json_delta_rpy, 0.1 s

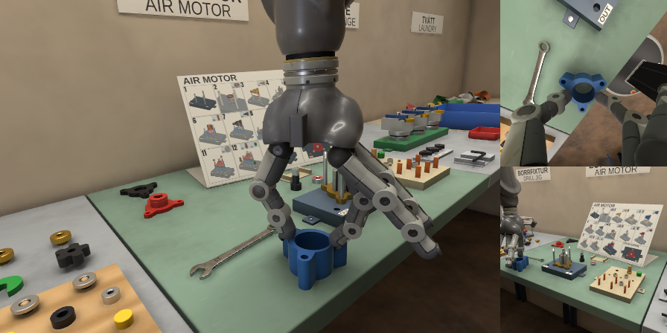R 410 156 61, 0 0 -100, -88 -47 0, 42, tips 0 -33 176, 30 125 157, 0 32 178, -30 124 157. Base. Camera 180 424 250, 76 -58 -28, -62 -78 -7

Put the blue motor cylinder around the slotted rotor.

{"arm": {"grip": 0.21, "thumb": {"thumb_x": 0.0, "thumb_y": 3.1, "thumb_z": 0.0}, "middle": {"middle_x": 0.0, "middle_y": -2.0, "middle_z": 0.0}}}
